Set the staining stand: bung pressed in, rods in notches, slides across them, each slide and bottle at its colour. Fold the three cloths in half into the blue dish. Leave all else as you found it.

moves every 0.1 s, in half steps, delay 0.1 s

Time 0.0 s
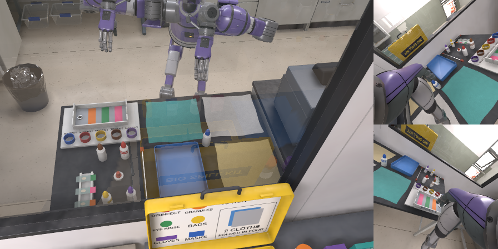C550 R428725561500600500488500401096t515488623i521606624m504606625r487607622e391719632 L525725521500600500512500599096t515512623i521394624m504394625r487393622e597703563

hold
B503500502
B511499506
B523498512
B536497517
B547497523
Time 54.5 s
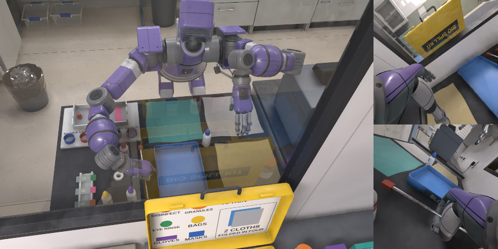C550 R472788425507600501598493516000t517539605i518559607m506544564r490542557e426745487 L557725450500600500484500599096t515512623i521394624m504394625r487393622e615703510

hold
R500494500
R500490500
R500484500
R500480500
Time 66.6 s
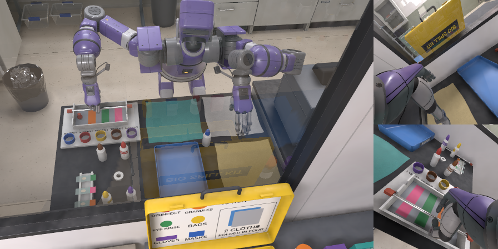C550 R415774509499595531510530405009t518530606i518565607m506544574r490540566e405716591 L557725450500600500484500599096t515512623i521394624m504394625r487393622e615703510

R510456434488504498500t500501500i500497500m500500499r500501500e472506454
R512460426486504498500t500499501i500500501m500500502r500500502e470506446
R514464424486504498500t500502500i500499500m500500501r500499500e472502442
R514466422486504498500t500500501i500501500r500500501e474502438
R512472422486506498500e476508436
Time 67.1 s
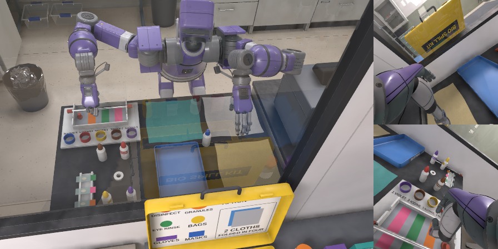C550 R418763491502598520507520402007t518532606i518563607m506543574r490540566e398716579 L557725450500600500484500599096t515512623i521394624m504394625r487393622e615703510

R512478420486506498500t500499500
R512484418490506500500
R510492416492506500500
R508498414492506500500
R508498414492506500500
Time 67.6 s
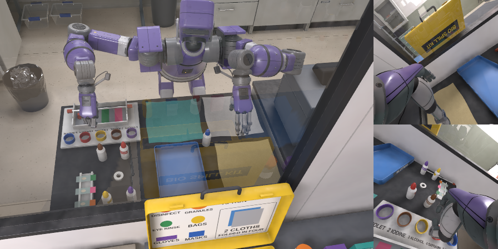C550 R421758469504599511502511401008t518531606i518564607m506544574r490541566e393718559 L557725450500600500484500599096t515512623i521394624m504394625r487393622e615703510

R510498414494506500500
R510500416494506500500
R508500412492506500500
R508500414492506500500
R508498414492506500500
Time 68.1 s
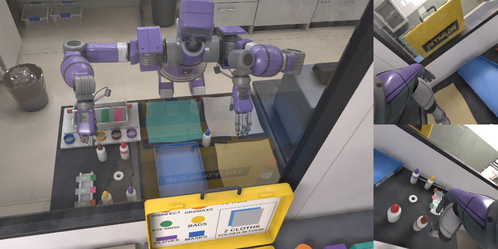C550 R423758447505600506497506400008t518531606i518564607m506544574r490541566e393724537 L557725450500600500484500599096t515512623i521394624m504394625r487393622e615703510

R508498412494506500500
R508498412494508500500
R510498414492508500500e530516424
R510498414492506502500
R508498414492506502500
